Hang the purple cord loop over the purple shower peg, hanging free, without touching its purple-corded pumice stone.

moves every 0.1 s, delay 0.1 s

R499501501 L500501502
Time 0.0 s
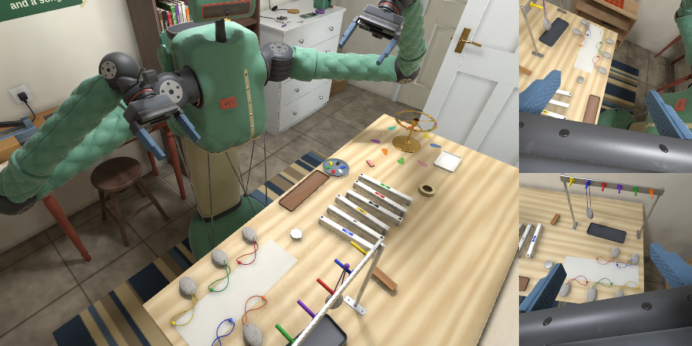C542 R454609387562559449453476415110e326658399 L568586464443562446424486564110e651642565

R503502500
R508503498500501500493
R514505494501501499500
R519508491501502499500e495472500
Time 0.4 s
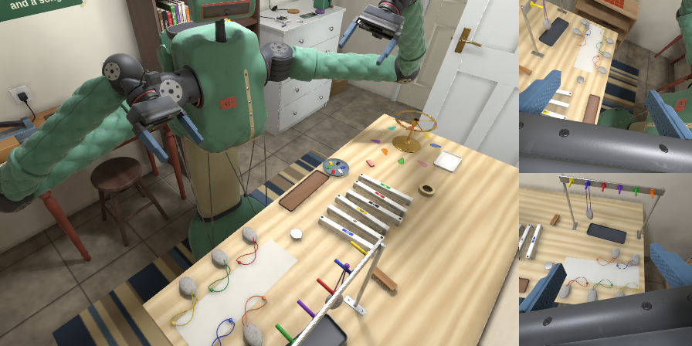C542 R458610386562559448452476415103e325654399 L568586464443562446424486564110e651642565

R524510488502502499493e513490486
R529511486502503498500e536513471
R535514484502503498492
R541515482502503498500
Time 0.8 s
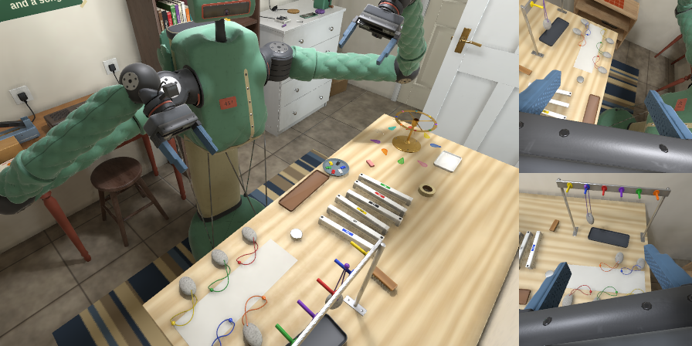C542 R470615379561560448448480417088e335655390 L568586464443562446424486564110e651642565

R544515480503504498493
R547517479503504497500
R548518478503505498492
R547518478503505498500 L499500502
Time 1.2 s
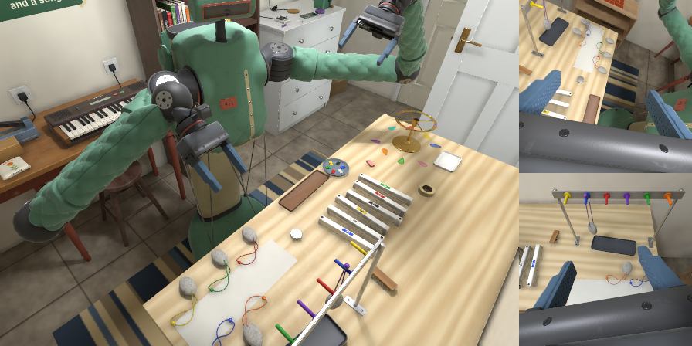C542 R489622370560560447443485419073e359665378 L568586464443562446424486564110e651642565

R547517478503504498493
R546517478503504497500
R547518477503505497492
R546518477503505497500
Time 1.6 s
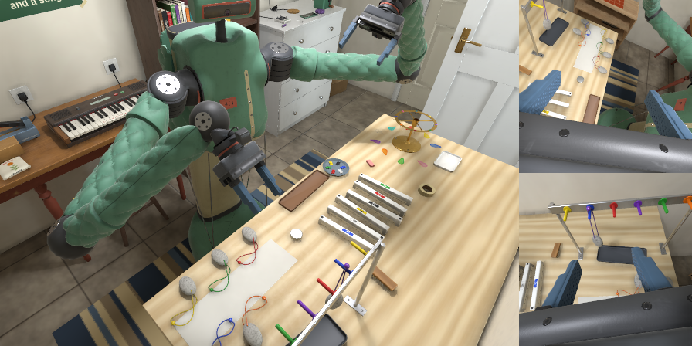C542 R509629360558561446438491422058e379673372 L568586464443562446424486564110e651642565

R546517477503504498493
R545517477503504498500
R544516478502504497496
R539515481502504497500
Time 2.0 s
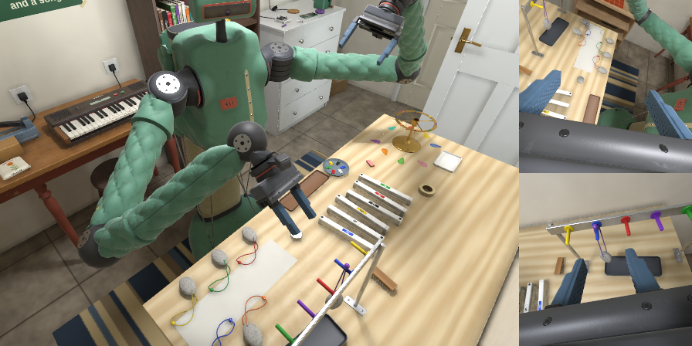C542 R529636350557562446433496426047e397678369 L568586464443562446424486564110e651642565

R531512484502503498500
R522509488502502498500
R514506492501502499500
R506504496
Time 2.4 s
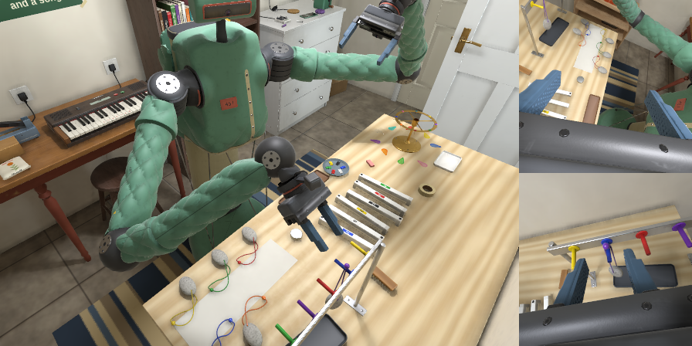C542 R540640345556563445430500428047e407680369 L568586465443562446424486564110e651642565

R501501499500500499497
R499500500500500499497
hold
hold
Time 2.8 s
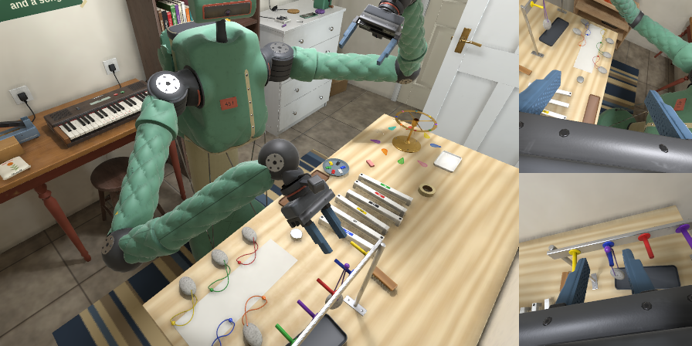C542 R540640344556562445430500428044e408680369 L568586465443562446424486564110e651642565

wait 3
R497501501
R496501501
hold
hold
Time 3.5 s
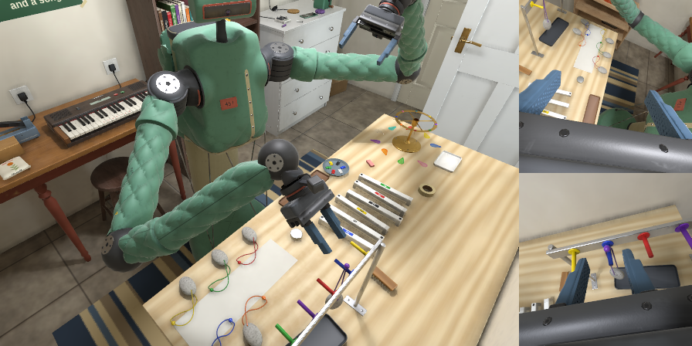C542 R539641344556562445430500428044e407681369 L568586465443562446424486564110e651642565

hold
R502503498500500500497
R504506495
R508511492
